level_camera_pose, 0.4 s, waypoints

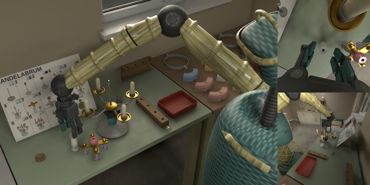R -301 937 972, 1 100 0, 79 -1 -61, 56. Camera 1062, -1 61 79, 100 1 0
R425734493501600500579499439056

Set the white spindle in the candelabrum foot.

R424750493501600500579499439056
